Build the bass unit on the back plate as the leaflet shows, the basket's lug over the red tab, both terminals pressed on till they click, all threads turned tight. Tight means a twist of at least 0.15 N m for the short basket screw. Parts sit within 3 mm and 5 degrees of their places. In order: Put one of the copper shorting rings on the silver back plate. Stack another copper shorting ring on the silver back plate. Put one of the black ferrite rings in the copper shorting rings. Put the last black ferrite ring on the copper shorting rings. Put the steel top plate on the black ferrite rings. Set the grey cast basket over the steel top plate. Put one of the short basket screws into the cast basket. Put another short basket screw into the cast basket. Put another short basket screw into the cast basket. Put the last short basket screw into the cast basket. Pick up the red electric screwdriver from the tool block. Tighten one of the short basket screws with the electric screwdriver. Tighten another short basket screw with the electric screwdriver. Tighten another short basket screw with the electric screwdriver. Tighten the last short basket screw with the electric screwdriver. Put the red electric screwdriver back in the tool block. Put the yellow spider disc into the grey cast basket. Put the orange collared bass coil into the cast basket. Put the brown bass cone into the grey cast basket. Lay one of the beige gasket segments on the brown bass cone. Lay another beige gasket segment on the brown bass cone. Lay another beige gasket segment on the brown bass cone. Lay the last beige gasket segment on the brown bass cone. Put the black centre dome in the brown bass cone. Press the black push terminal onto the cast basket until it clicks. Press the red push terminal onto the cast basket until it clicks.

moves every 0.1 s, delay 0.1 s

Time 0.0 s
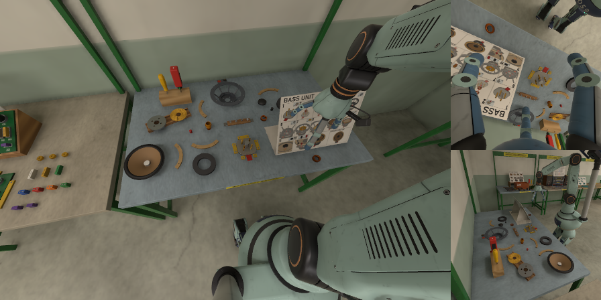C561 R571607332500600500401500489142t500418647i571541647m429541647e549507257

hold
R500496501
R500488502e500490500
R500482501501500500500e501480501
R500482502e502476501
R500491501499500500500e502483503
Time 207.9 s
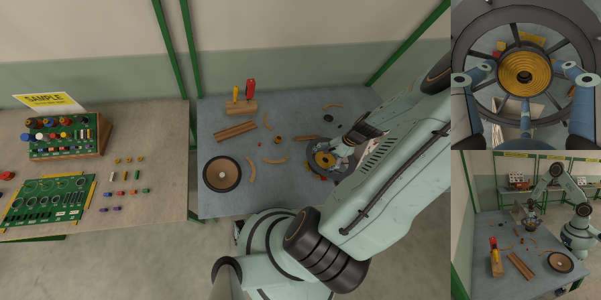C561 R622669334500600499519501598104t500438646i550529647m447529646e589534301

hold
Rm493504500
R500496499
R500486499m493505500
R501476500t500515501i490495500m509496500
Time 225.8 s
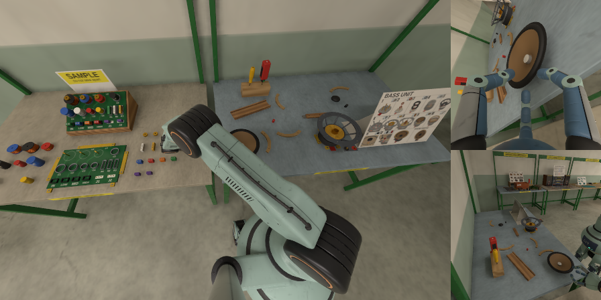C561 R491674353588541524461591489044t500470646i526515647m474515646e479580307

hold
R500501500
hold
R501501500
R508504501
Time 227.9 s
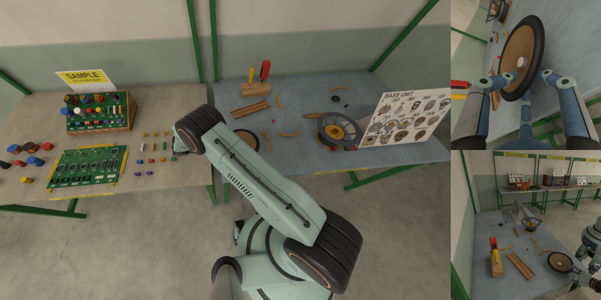C561 R500680355588541525460591489027t500478646i518511647m481511646e482581311

Rt500504500i495497500m504497500
Rt500504500i495497500m504497500
Rt500504500i495497500m504497500
Rt500504500i495497500m504498500
Rt500504500i495497500m504498500
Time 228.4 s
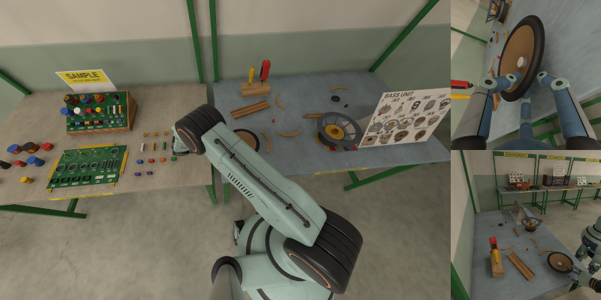C561 R500680355588541525460591489015t500484646i512507647m486508647e482581311

Rt500504500i495497499m505498500
Rt500504500i495497499m505497500
Rt500504500i496498500m505497500
Rt500499500i500499500m505497500
Rt500503499i496498498m504498498
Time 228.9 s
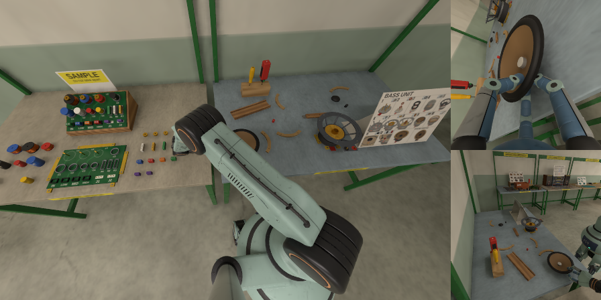C561 R500680355588541525460591489003t500489647i507504647m492505647e482581311

Rt500508496i490494493m509494493
Rt500513493i484491489m514492489
Rt500513493i483490488m516491489
hold
hold
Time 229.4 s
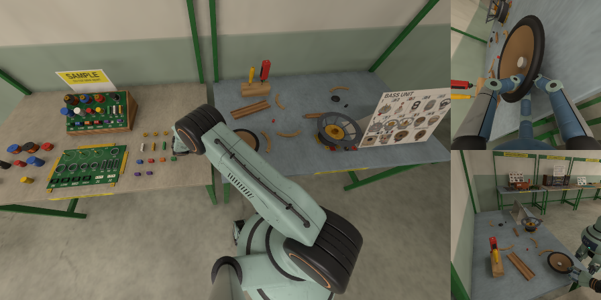C561 R500680355588541525460591489000t500490646i505503646m494503646e482581311

R500492501
R500483501
R501475500
R504472500
R516473502501501499500
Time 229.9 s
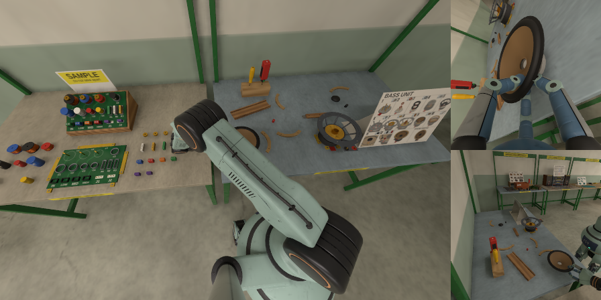C561 R500672355588541525460591488000t500490646i505503646m494503646e484572309

R528476504500502499500
R539479506500502500500
R546481508500502500500
R550484508500503500500
R550486507500503500500
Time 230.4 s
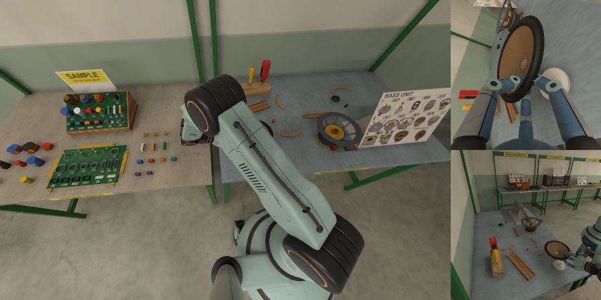C561 R519660358588541522460591490000t500490646i505503646m494503646e497558314

R550488507500503500500
R550489508500502500500
R550490508500502500500
R550490507500503500500
R551491507500503500500
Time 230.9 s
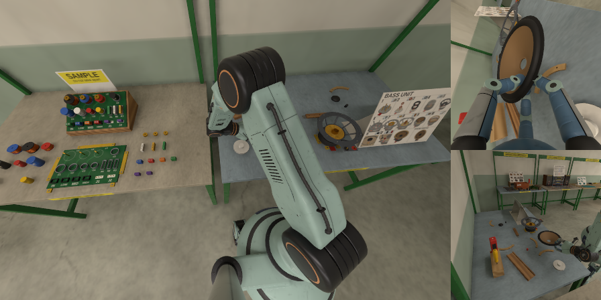C561 R547654362589542518459591492000t500490646i505503646m494503646e514549318

R551492508500503500500
R551493508500502500500
R551493507500502500500
R550493508500503500500
R551494508500503500500
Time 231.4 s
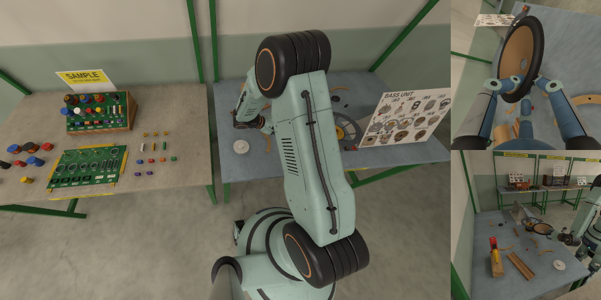C561 R575650366589543513458590494000t500490646i505503646m494503646e532545322

R551496508500502500500
R551496508500502500500
R551496508500502500500
R551497508501502500500
R552499508501502500500
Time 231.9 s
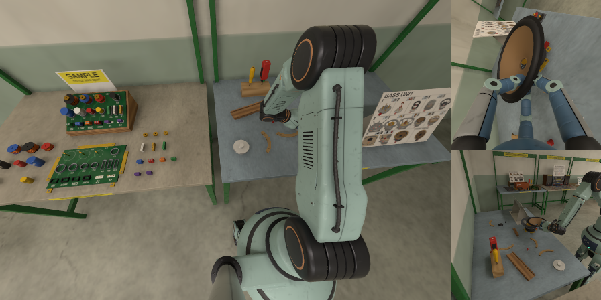C561 R604647371590543508457590495000t500490646i505503646m494503646e550545323

R550501508500502500500
R545503507
R537506506500501500500
R524511504
R512516502
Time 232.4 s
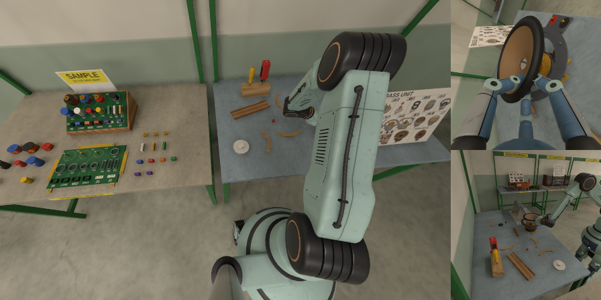C561 R628649374590544505456590497000t500490646i505503646m494503646e563550325

R504517502
R501517501
R500511500
hold
hold
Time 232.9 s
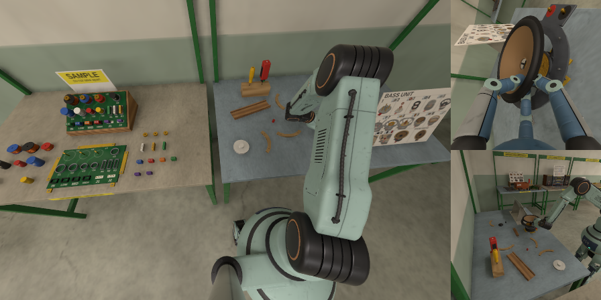C561 R630657375590544505457590497000t500490646i505503646m494503646e564555328

R500505500501500506500
R501510500501500511500
R502507499501500508500
hold
R499499500500500501500
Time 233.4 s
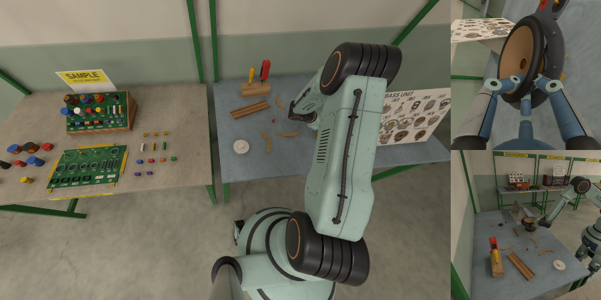C561 R630660375585553506447585498000t500490646i505503646m494503646e566553327

hold
R500500500
hold
hold
R500501500
R500503500500500499500
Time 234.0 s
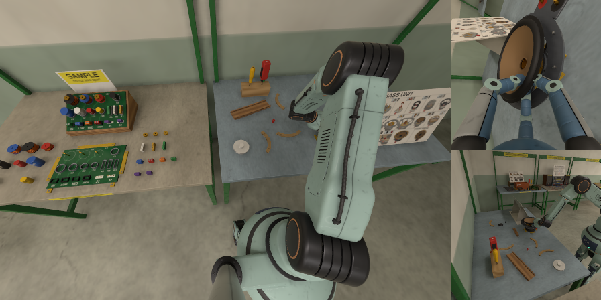C561 R630660375584553506447585498000t500490646i505503646m494503646e566552326

R500504501
R500504501500500499500
R500503500
R500501500500500499500
hold
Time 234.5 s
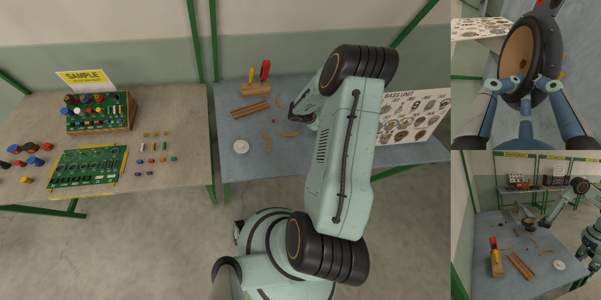C561 R630661375585552506448585498000t500490646i505503646m494503646e566554328

hold
Rt500509495i488493492m511493492
R500499500t500503499i496498498m504498498
R499498500t500499500i501501500m499501500
R499498500t500497500i503502500m497502500
R499498500t500495500i504502500m496502500
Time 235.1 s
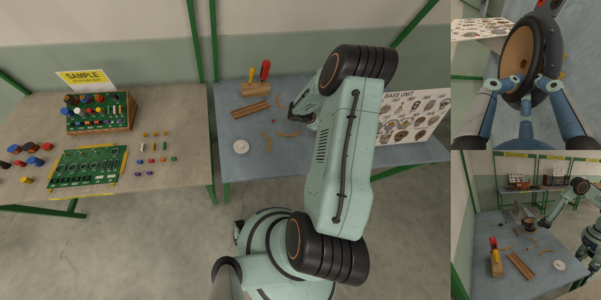C561 R630661375585552506448586498003t500488647i507504647m493505646e566554328

R499498500t500493500i507504500m493503500
R496498500t500495500
R493499499t500499500i505503500
R492500499m498501500
R493500500t500501500
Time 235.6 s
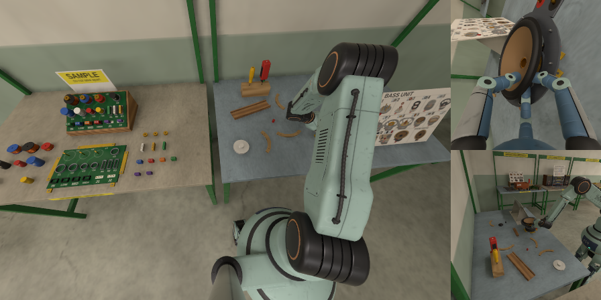C561 R627660375586552506448586498017t500483646i514508646m486508646e564553327

R493501500
R492501499
R492500499
R492500499
R492500500
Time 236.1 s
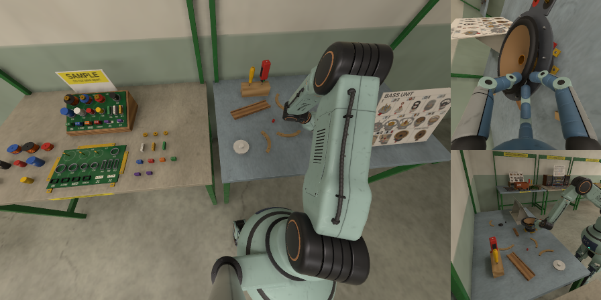C561 R623660374585552506448586498017t500483646i514507646m486508646e561553328

R493500500i501502501
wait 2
R500500500
hold
R500498500
R500489500
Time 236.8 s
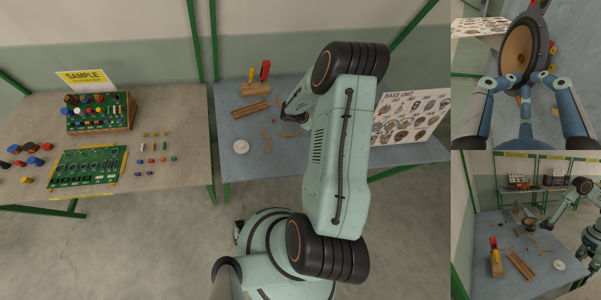C561 R621660374585552506448586498017t500483646i515508647m486508646e560553328

R500477500
R500466500
R500461500i500499499
R500467500
R500476500
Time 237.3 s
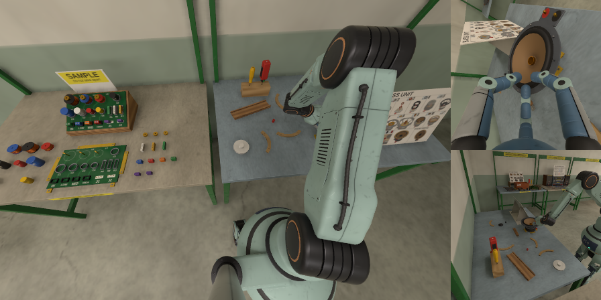C561 R621647374585552506448586498018t500483646i515509647m486508646e559543321

R500488500
hold
hold
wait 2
Rt500497502i503502502m497502502
Rt500481506i516510506m483510506
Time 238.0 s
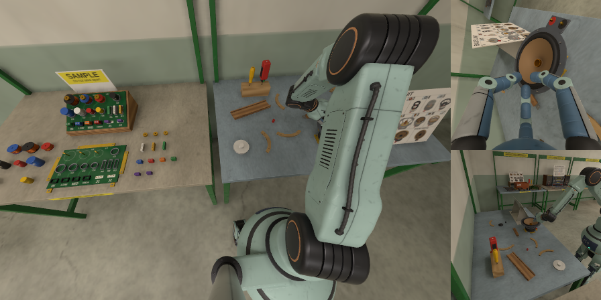C561 R621640374585552506448586498018t500483647i515508646m485508646e559539318

Rt500462506i536521506m463521506
Rt500446500i547527500m452528500
Rt500454495i542524495m458524495
Rt500471494
Rt500487496
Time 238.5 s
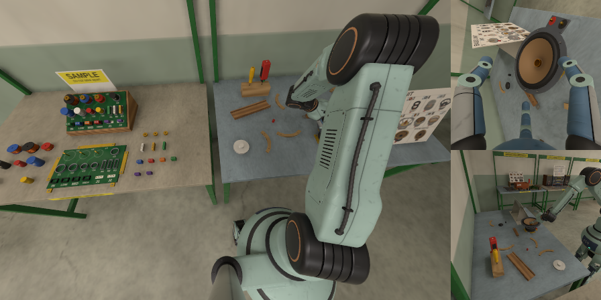C561 R621640374585552506448586498139t500422648i567538648m433538649e559539318

hold
hold
Rt500500499
R497504502500504503500t500513500i490494500m510495500
R490511504500511507500
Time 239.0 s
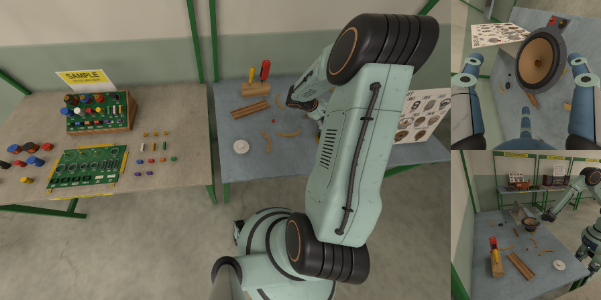C561 R621641375585553504447585500142t500421647i569539647m431539647e559540319

R484516507500518512500t500512500i491495499m509495499
R481518508501523515500t500507500i492496499m508495499
R481518508503525517500t500505499i491495499m508495499
R481517508505525517500t500504500i490494500m510494500
R482517507507525517500t500505500i490494500m510494500
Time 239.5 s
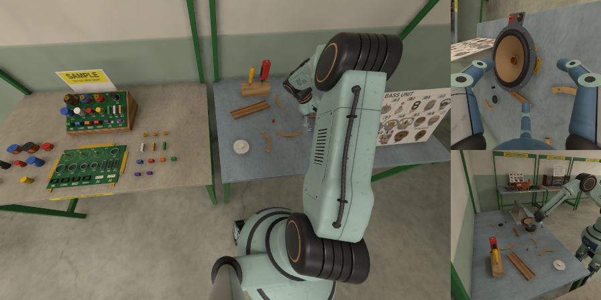C561 R611650377566572478433570524111t500435647i554531646m445531647e559548325

R483517507508526516500t500507500i489494500m511494500
R485517506510526515500t500508500i489494500m510494500
R486518505511526514500t500508500i489494498m510494498
R487518504512526513500t500508500i490494493m510494494
R487519504514526511500t500508500i490494490m510494491
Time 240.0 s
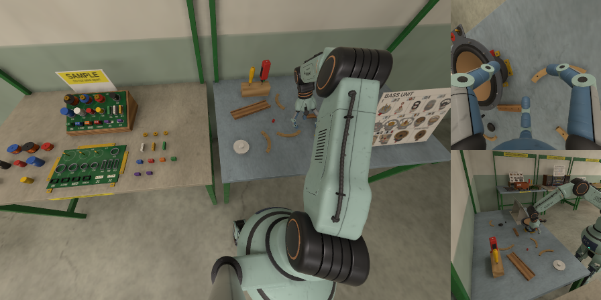C561 R600661381526592470441540570077t500446647i537521644m462521645e567557329

R488522503515526510500t500509500i489494488m511494488
R489524502516526509500t500512495i496498494m505497494
R491527501517526507500t500512491i497498496m503498495
R493529500517525505500t500512488i498499498m503499498
R496528499514520504500t500510491i500500499m500500499
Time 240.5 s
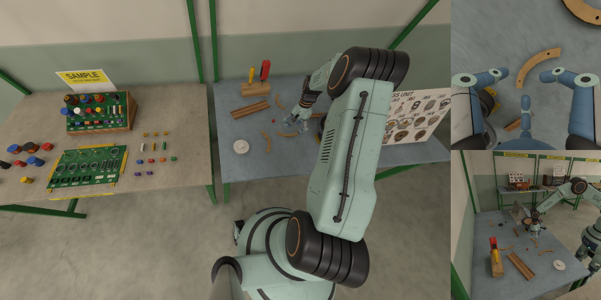C561 R593675383502600492479508597050t500464638i527516633m473516633e572555326

R499525499508512502500t500508499i494496497m506497497
R500517499504505501500t500497503i499499500m501499499
Rt500499499
R500501499t500501496
Ri495497498m505497498
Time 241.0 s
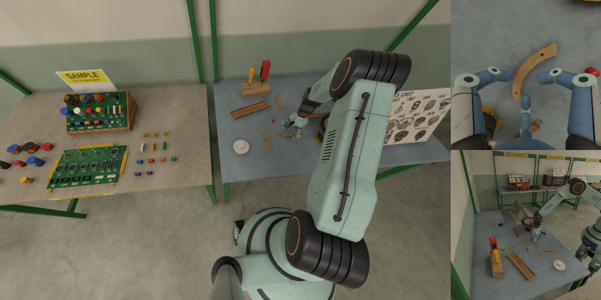C561 R593682383500600500490500599044t500468635i525514633m475514632e574556327

Rt500508497i488494494m511494495
Rt500500499i499499499m501499500
Rt500499500i505503502m496503502
R500504500
R501511499m496503502
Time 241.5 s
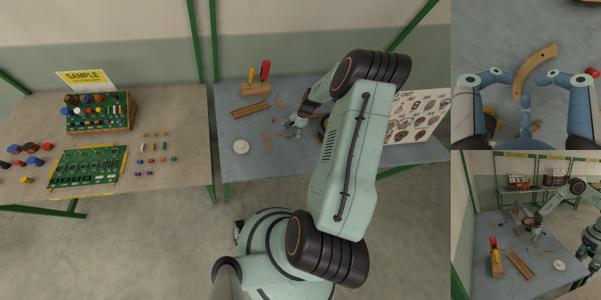C561 R593683383500600500490500599040t500471633i524514632m476514632e574557327

R501515499
R501516499
R500513500
R500510500
R500506500
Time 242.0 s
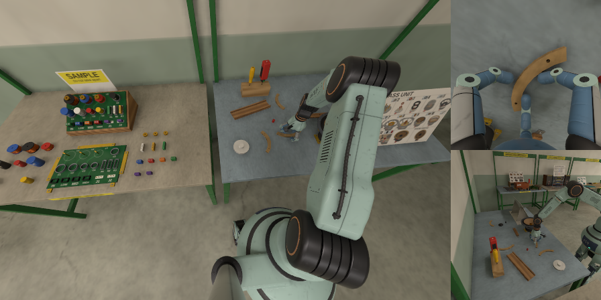C561 R593690383500600500490500599043t500470633i526515632m475515633e575562329

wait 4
R500501500
R500502500
R500503500
Rt500512500i490494500m509494500
Rt500503499i497499499m502498499
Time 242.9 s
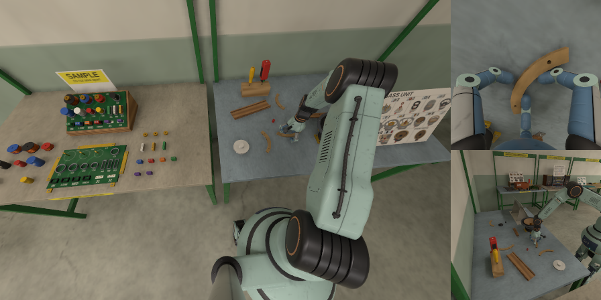C561 R593691383500600500490500599040t500472633i524514632m476514632e575562330

Rt500504498i495497498m505497498
Rt500502498i497498498m503498498
hold
hold
Rt500503500m502498500
Ri498498500
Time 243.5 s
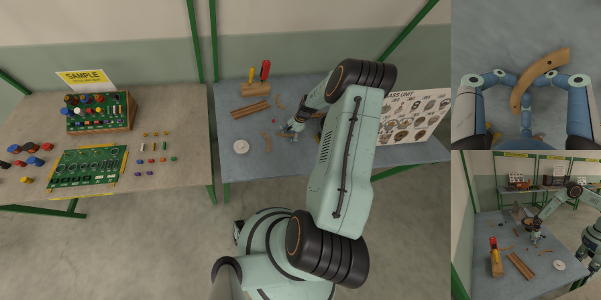C561 R593691383500600500490500599028t500477631i518511631m482511630e575563330

Rt500503500m502498500
R500497500t500504499i498498499m502498499
R500491500i498498499m503498499
R501481500t500504499i498498499
R503469500
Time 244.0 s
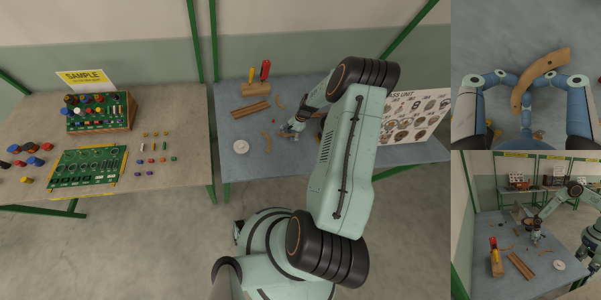C561 R593687382500600500490500599026t500478632i517511631m484511631e574559328

R505459499
R506453497499501500500
R510453494
R516459491500501500500
R524467487
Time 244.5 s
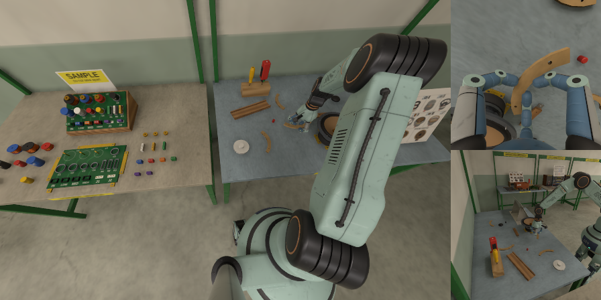C561 R598664380500600500491500600025t500478632i517511631m484511631e574544319

R533475483
R540484481499501500500
R543492479
R545497479
R546501479500501500500
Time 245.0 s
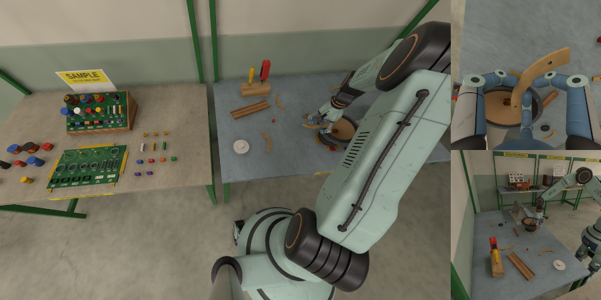C561 R620656369499600500492500600025t500478632i517511631m484511631e584540311

R546504479
R546506479
R544507481500501499500
R541507483
R532507486
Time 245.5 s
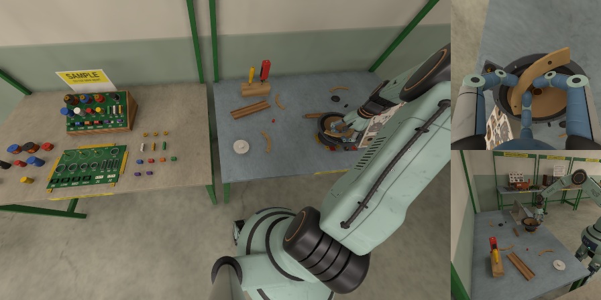C561 R642658360499600500494500600025t500478632i517511631m484511631e594544308

R521507490
R510505495
R503502499
hold
hold
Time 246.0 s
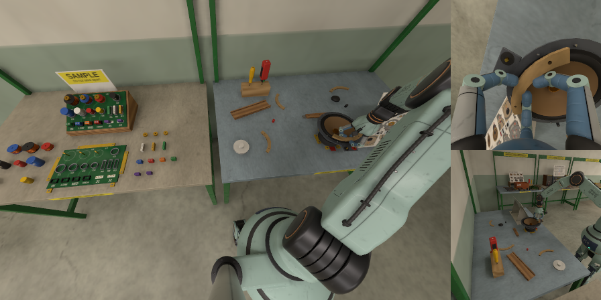C561 R650661356500600500494500600025t500478632i517511631m484511631e600548306

R501501496
R502502492500501499500
R502502492
R502501494
R501501497
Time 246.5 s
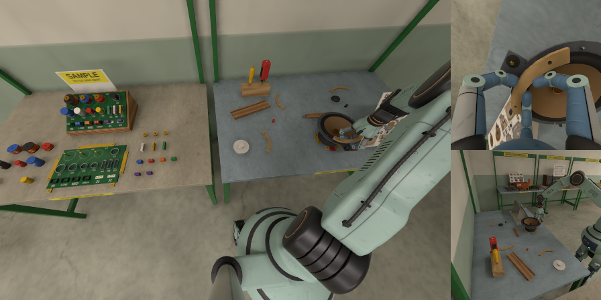C561 R651662353501600500494500600025t500478632i517511631m484511631e601547305

hold
hold
hold
R500501500
R500502500
R500504500
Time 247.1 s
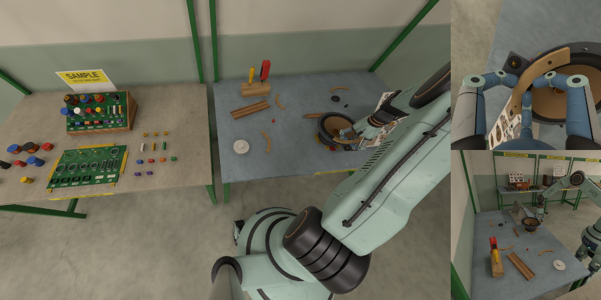C561 R651662353501600500494500600025t500478632i517511631m484511631e601547305

R500505500
R500505500
R500504500
R500503500
R500500500
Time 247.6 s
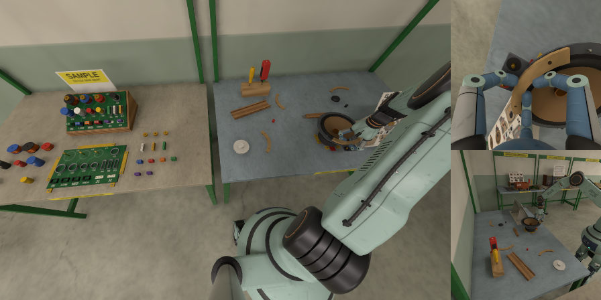C561 R651664353501600500494500600025t500478632i517511630m484511631e601548306

hold
hold
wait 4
Rt500500499i502500500m498499500
Rt500497500i505502501m494501501
Rt500495501i507502502m493502502
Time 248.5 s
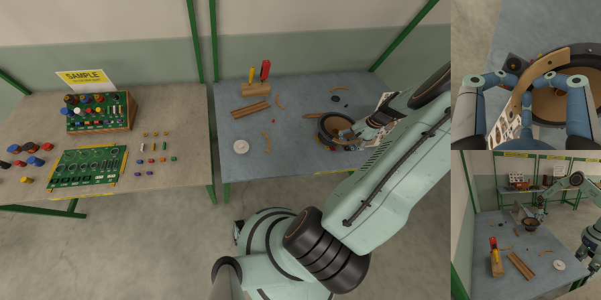C561 R651664353501600500494500600027t500477632i517512631m483511631e601548306

Ri507502502m493503502
Ri506502502m494503502
Rt500499500i505502502m495502502
Rm495502502
hold
hold
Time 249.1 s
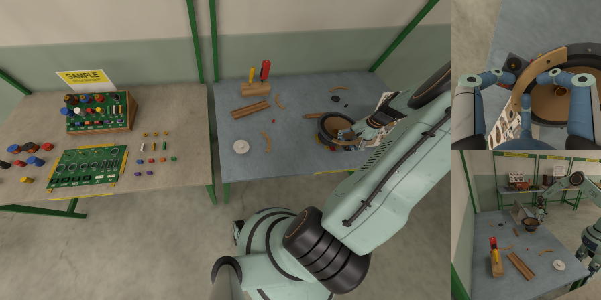C561 R651664353501600500494500600039t500473633i524513632m476514632e601548305

hold
R499493501t500498500i505503502m495502502
R497485502499499500500m495503502
R488483508500497500500i501501500m499501500
R478485514500495500500i498500499m502500499
R467487521500494500500m503499499
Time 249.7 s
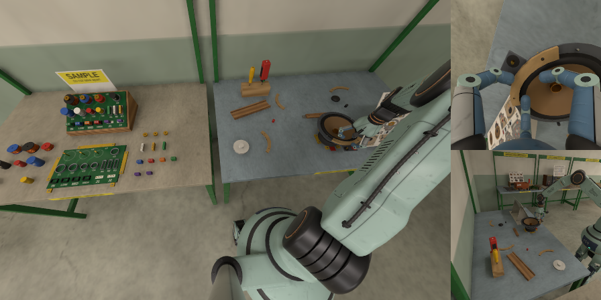C561 R647658355501600500491500600046t500471633i528516634m472516634e597544305

R460490525500492500500i498499499m502499499
R456492527500491500500
R456494528500490500500
R456496528500490501500
R456497528500490501500
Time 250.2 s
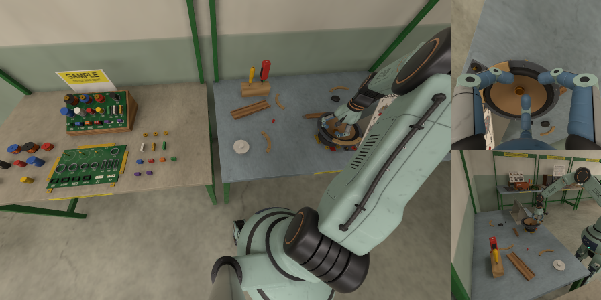C561 R627654368502600500477500597043t500471633i526515632m474515633e586540310

R456498528500489500500
R456499527500489500500
R456500528500489501500
R456500528500489501500
R456502527500490501500
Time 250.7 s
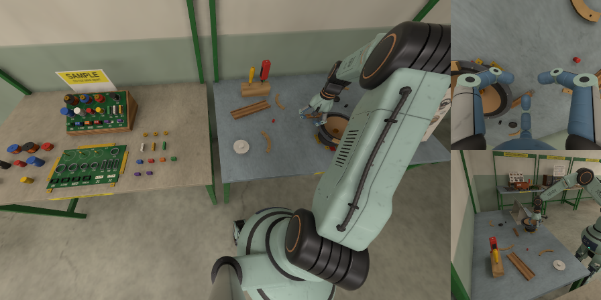C561 R601653385501600500456501590043t500471633i526515632m474515633e572542318

R456503528500490500500
R456504528501490500500
R457506527501491501500
R461508525500492501500
R466510521500493500500
